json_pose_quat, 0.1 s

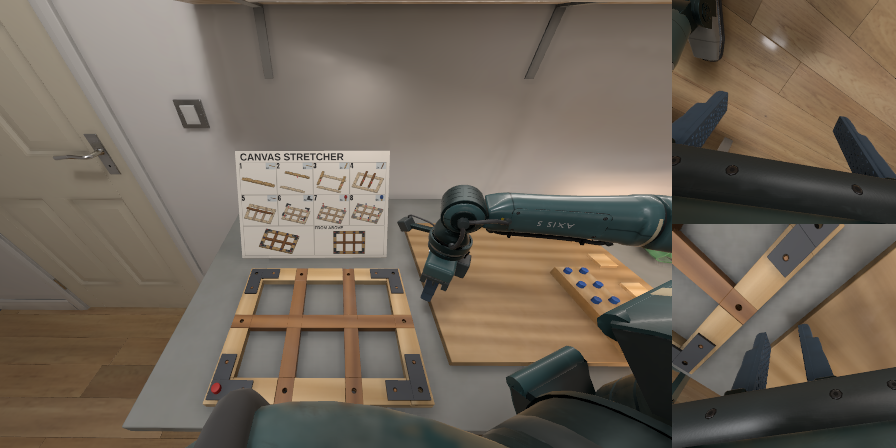R 325 -320 919, 0 0 -100, 64 -77 0, 30. L 21 369 402, 1 -1 -100, -1 100 -1, 110. Base. Head -20 39. Camera 110 -29 1343, 73 -27 -63, -34 -94 0
{"right": {"position": [0.325, -0.320, 0.919], "rotation": [0.001, 0.940, 0.341, 0.000], "gripper": 0.030}, "left": {"position": [0.021, 0.369, 0.402], "rotation": [0.004, -0.005, 1.000, -0.004], "gripper": 0.110}, "base": [0.000, 0.000, 0.000], "head": [-0.350, 0.685]}

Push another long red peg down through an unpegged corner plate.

{"right": {"position": [0.304, -0.370, 0.919], "rotation": [0.002, 0.940, 0.341, -0.001]}, "head": [-0.347, 0.686]}
